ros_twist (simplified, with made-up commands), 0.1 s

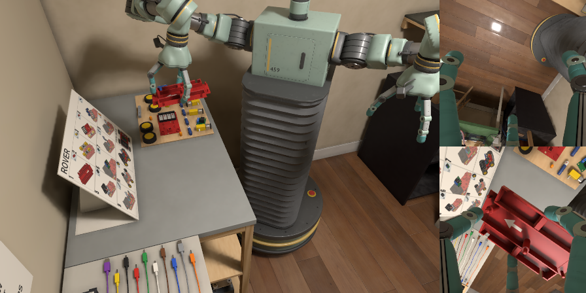R 442 -280 322, 12 -17 -98, -59 78 -21, 97, tips 0 -55 147, 50 28 146, -50 28 146. L 333 370 313, 0 0 -100, 0 -100 0, 142, tips 0 82 147, 71 -41 147, -71 -41 147. Base. Camera 1140 186 825, -68 -30 -67, -39 92 -2

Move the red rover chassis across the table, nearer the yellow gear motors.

right_twist: {linear: {x: 0.007, y: 0.023, z: -0.181}, angular: {x: 0.00, y: 0.02, z: 0.02}}
right_gripper: {position: 0.082}
right_thumb: {thumb_x: 0.000, thumb_y: 0.000, thumb_z: 0.000}
right_index: {index_x: 0.000, index_y: 0.000, index_z: 0.000}
right_middle: {middle_x: 0.011, middle_y: -0.003, middle_z: 0.002}
left_twist: {linear: {x: 0.000, y: 0.000, z: 0.000}, angular: {x: 0.00, y: 0.00, z: 0.00}}
left_gripper: {position: 0.142}
left_thumb: {thumb_x: 0.000, thumb_y: 0.000, thumb_z: 0.000}
left_index: {index_x: 0.000, index_y: 0.000, index_z: 0.000}
left_middle: {middle_x: 0.000, middle_y: 0.000, middle_z: 0.000}
cmd_vel: {linear: {x: 0.000, y: 0.000}, angular: {z: 0.00}}
